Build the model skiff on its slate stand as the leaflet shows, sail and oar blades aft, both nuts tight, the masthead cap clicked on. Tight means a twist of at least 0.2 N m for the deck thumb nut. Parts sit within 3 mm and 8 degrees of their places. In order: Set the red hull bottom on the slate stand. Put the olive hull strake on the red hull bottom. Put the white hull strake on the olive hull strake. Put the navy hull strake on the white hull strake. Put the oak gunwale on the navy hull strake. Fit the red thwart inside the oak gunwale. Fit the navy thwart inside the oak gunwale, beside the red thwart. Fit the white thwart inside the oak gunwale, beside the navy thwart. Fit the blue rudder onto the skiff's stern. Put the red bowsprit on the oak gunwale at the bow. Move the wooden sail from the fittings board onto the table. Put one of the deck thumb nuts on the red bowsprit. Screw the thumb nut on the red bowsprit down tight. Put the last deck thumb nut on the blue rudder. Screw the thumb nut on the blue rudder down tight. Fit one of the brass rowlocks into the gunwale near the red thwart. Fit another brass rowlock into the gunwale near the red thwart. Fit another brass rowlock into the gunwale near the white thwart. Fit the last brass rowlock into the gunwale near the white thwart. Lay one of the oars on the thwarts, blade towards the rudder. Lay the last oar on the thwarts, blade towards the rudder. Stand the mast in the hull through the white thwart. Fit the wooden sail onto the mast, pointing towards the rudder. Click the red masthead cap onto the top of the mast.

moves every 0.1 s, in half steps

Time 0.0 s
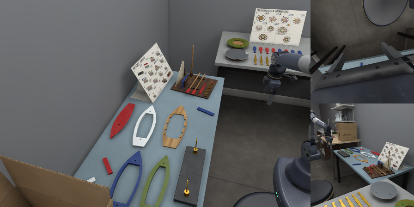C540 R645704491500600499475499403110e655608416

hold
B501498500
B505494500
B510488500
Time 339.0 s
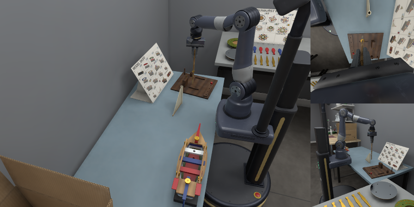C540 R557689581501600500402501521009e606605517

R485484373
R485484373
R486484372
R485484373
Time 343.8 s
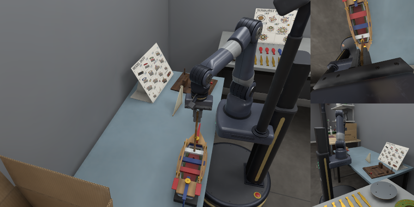C540 R540685430501600498402502520009e598607490

hold
hold
R500514503
R502528501
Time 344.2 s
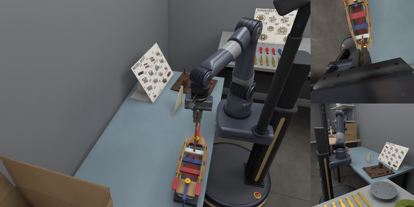C540 R540686430501600498402501520009e598607490

R502536501
R502542501
R502542501
R502542501
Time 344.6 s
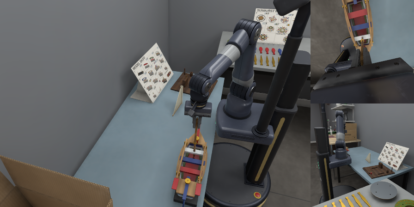C540 R540695430501600498402502520009e596608488

R500532503
R500520503
R502510504
hold
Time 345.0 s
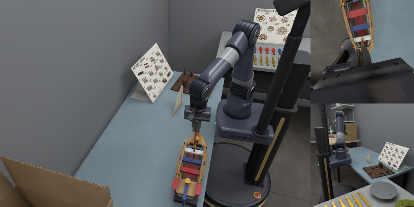C540 R540700430501600498402501520009e595608487

R502502501
hold
R502502501500500500526
hold
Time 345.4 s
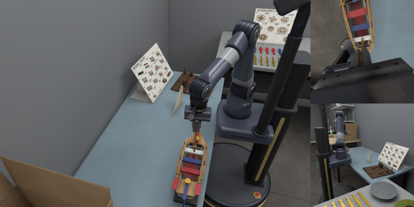C540 R540700430501600498402501520010e595608487

hold
hold
hold
hold
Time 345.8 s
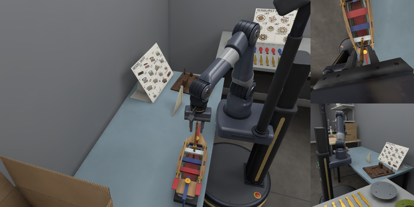C540 R540701430501600498402501520035e595608487

hold
hold
hold
hold
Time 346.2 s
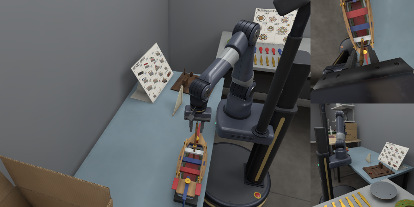C540 R540701430501600498402501520035e595608487

R500478503
R500454503
R502424504
R501410511
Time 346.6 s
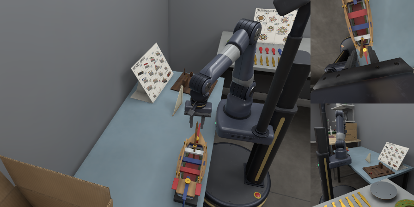C540 R540692430501600498402501520035e597607489

R500440552500504500500
R497484595500506500500
R498518619501506498500
R498532622501508498500
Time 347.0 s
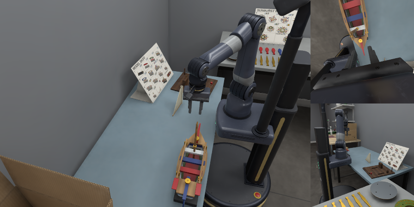C540 R540686447501600498403502523035e604605498

R496538621502508501500
R498538622502506501500
R498538622503506500500
R496538621503508500500
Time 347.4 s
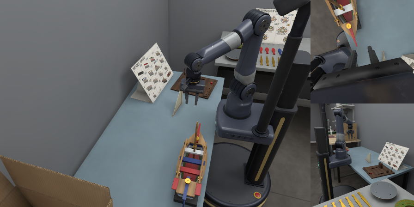C540 R539694473501600498404502528035e611604505

R496538621503508500500
R498538622503506500500
R498538622502506501500
R496538621502508501500
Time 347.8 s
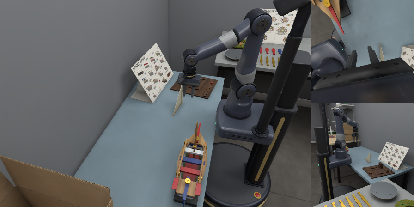C540 R538702500501600498406502534035e613604506

R496538621503508500500
R495540622503506500500
R495540622503506500500
R498538622503506500500
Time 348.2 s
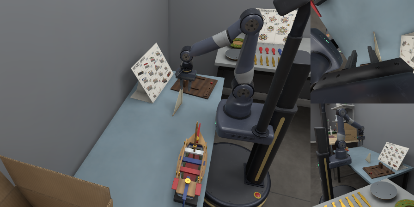C540 R537711526501600498408502539035e605605509

R496538621504506501500
R496540621504508501500
R497542616503508500500
R497542605503506500500
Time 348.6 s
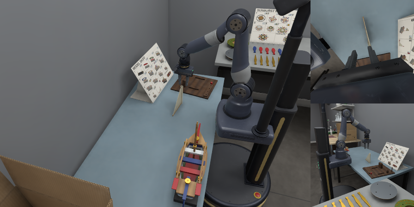C540 R537719551501600499410501544035e593607518

R496540578
R496536547502502501500
R499528523
R501516508
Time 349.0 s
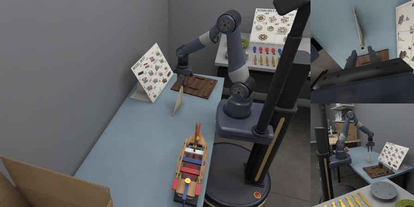C540 R536727563501600499411501545035e586611527

hold
R500500500
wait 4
R501500498
hold
hold
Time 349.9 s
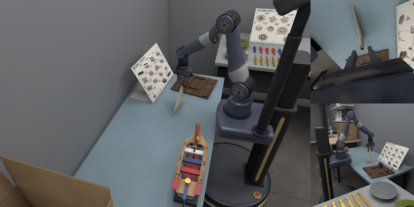C540 R536728563500600499411501545035e586611527

hold
R503514500
R503530500
R503542500
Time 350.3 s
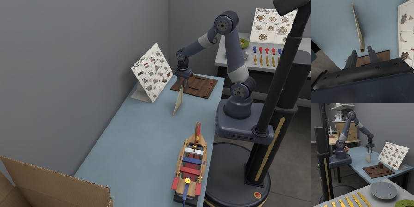C540 R536732563500600499411501545035e584612528

R502544501
R500540500
R500532500
R501518498
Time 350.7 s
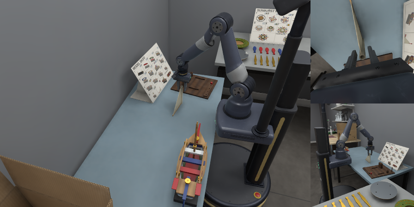C540 R536740563501600499411501545035e579615532

hold
hold
hold
R502500501500500500465
hold
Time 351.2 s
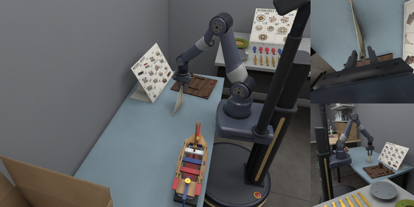C540 R536740563500600499411501545029e579615532

hold
hold
hold
hold
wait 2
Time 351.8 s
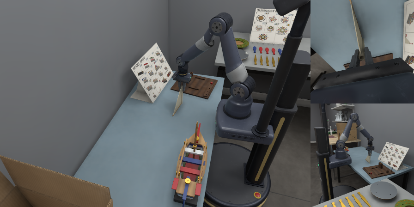C540 R536740563500600499411501545016e579615532

R500478500
R500452500
R501420498
R501400496
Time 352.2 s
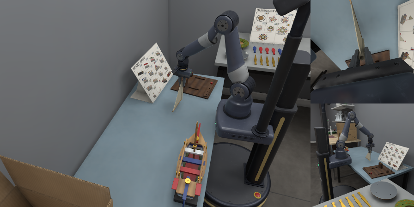C540 R536728563500600500411500545016e585612528

R502390486
R503390469
R503400442500498500500
R502414418500496500500
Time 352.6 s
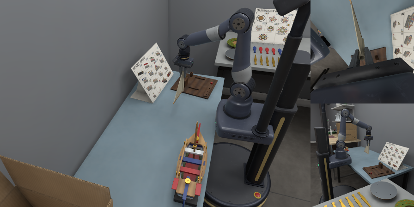C540 R536705553500600500410500545016e598606516

R504430400498496499500
R505442390498496499500
R504446385498496499500
R504446382497496500500
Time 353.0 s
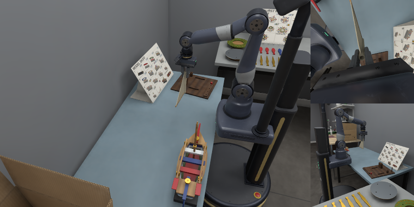C540 R537692529501600501409500542016e612604507

R504448385497494500500
R504446382
R503446384498496499500
R503448384498494499500
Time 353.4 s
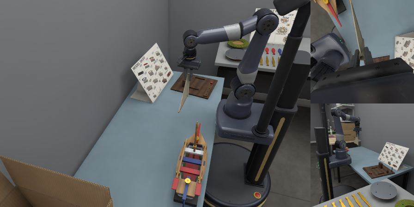C540 R538680504501600501408500538016e620604506

R504446382
R504446382497496500500
R502446381497496500500
R501448382497496500500
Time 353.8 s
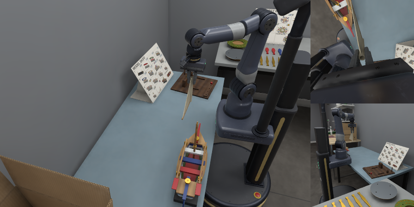C540 R539668479500600501406500535016e619604508

R501448382498494499500
R504448382498494499500
R503448384
R502446381497496500500
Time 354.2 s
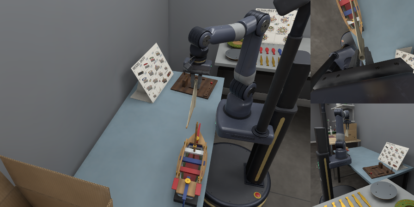C540 R540656453500600501405500532016e610604503

R503450384498494499500
R503458392
R502478415497498500500
R501496438499498502500
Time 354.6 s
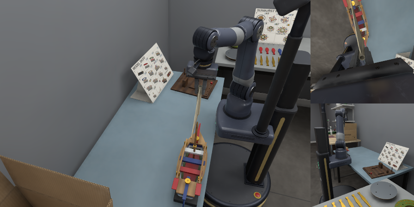C540 R540649432500600501404500529016e600606492

R501508469
R501510490
R500506500
hold
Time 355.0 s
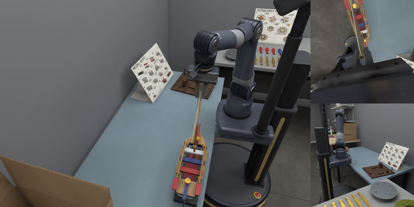C540 R540650429500600501404500529016e598607489

hold
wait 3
R502498504
hold
R500498506
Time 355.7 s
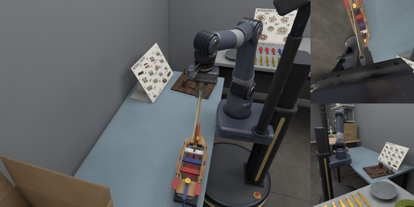C540 R540650430500600501404500529016e598607489

hold
hold
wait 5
R503520503
R504538501
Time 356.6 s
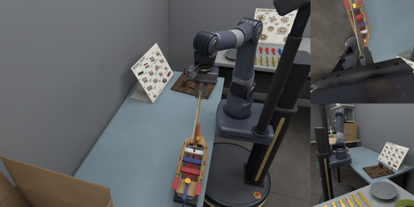C540 R540652430500600501404500529016e598607490

R502530501
R500514503
R500512503
R502514501
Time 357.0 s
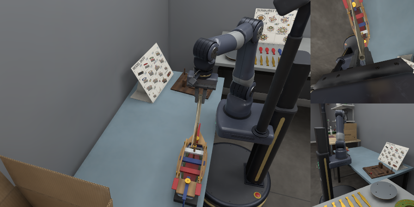C540 R540657430500600501404500529016e599607490

R502516501
R500514503
R500508503
R500502503
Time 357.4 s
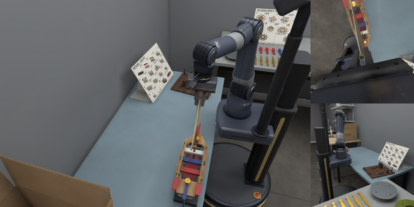C540 R540661429500600501404500529016e599607490

hold
hold
R502516504
R502538504
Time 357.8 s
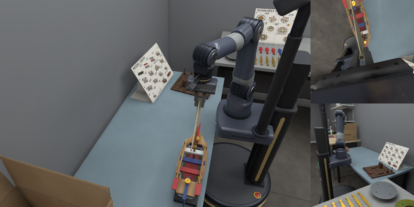C540 R541663430500600501404500529016e599607490

R502554501498498499500
R502562501
R500566503
R500566503
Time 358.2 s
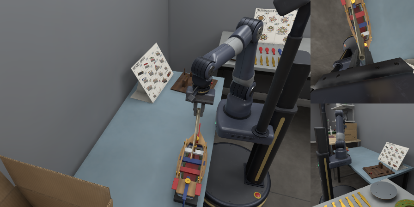C540 R541677430501600500404501528016e599607490

R500566503
R500566503
R502566504
R500560503
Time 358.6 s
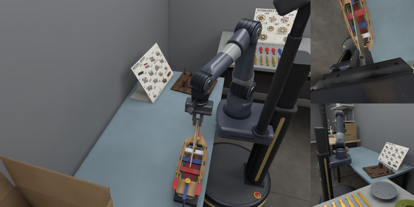C540 R541692430501600500404501528016e597608488

R500548503
R500530503
R503512503
R502502501
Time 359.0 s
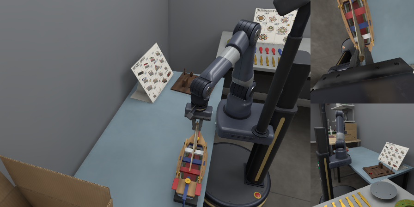C540 R541698430501600500404501528016e595608487

hold
hold
hold
R500500503500500500518
hold
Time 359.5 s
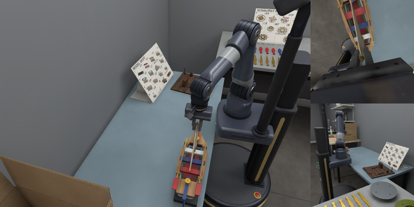C540 R540698430501600500404501528019e595608487

hold
hold
hold
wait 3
R502478501
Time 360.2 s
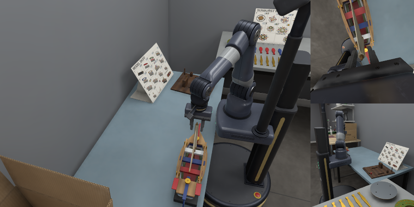C540 R540698430501600500404501528034e595608487

R503456503
R505432510
R508422525
R519458561500502500500
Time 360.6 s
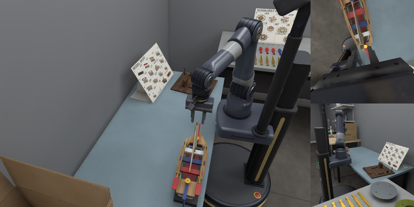C540 R541685432501600500404500528034e599607491

R530506594500504500500
R537532611
R537540614500502500500
R535542612500504500500
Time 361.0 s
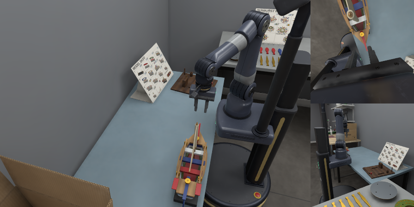C540 R548689454500600499405501530034e611604504

R537544614
R535544612501502498500
R535544612503504500500
R535542612
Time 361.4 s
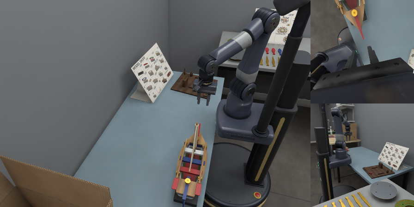C540 R556699478501600499406501533034e625605511

R535542612502502501500
R535544612500504500500
R534544611503504500500
R534544611
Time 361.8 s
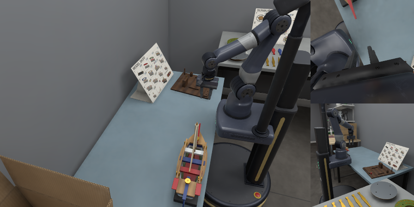C540 R564709502501600499407501536034e636607507

R534542611503502500500
R534544614503504500500
R534544614503504500500
R534544614
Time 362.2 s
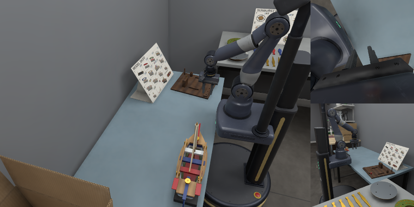C540 R571718525500600498407501538034e630606499

R534544617503502500500
R533542612503504500500
R534542614
R536544615503502497500
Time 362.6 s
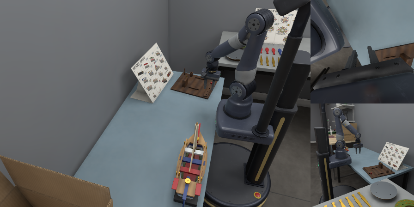C540 R579728549500600498408500540034e613604508

R534544614503502497500
R534544614503504500500
R534544614
R536544615503502500500
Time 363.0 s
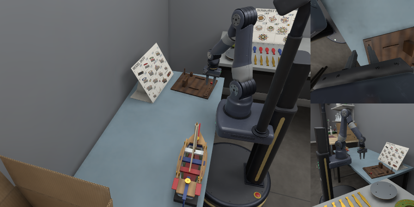C540 R586737573499600498409500542034e604608531

R536544615501502498500
R534546617501504498500
R534546614
R532544607503502500500
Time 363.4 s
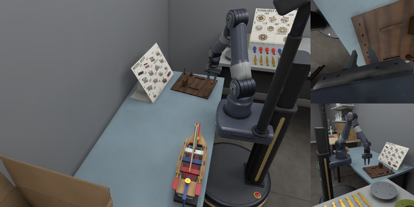C540 R594747597500600498410500544034e604618553

R530540600503502500500
R523532578501502498500
R515524553501502498500
R508516528
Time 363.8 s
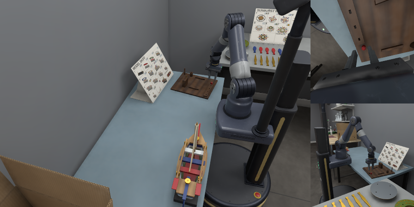C540 R599754614500600499411501546034e606627566

R504508514
hold
R500500500
hold
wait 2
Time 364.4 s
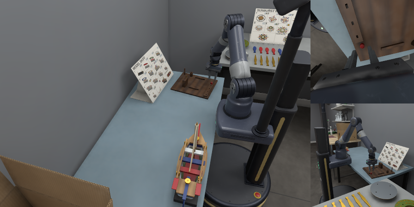C540 R600756616500600499411500546034e606628567

hold
R498500496
hold
hold
hold
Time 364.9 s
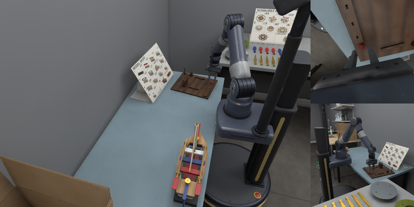C540 R599756615500600499411500546034e606628567

R500518497
R500538497
R500546497
R500540500
